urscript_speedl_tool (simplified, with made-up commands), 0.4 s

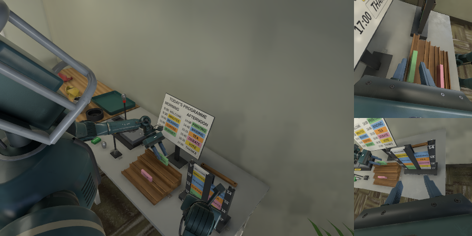R 124 617 438, 18 68 71, 89 19 -41, 56. L -30 782 841, 53 68 -52, -70 -1 -72, 34. Base. Camera 897, 3 54 84, 100 -6 0

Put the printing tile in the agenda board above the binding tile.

right: speedl(in_tool([0.000, 0.000, 0.000, 0.00, 0.00, 0.00]), a=5)
right: rq_move(125)
left: speedl(in_tool([0.000, 0.000, 0.000, 0.00, 0.00, 0.00]), a=5)
left: rq_move(255)
set_base([0.000, 0.000, 0.000])
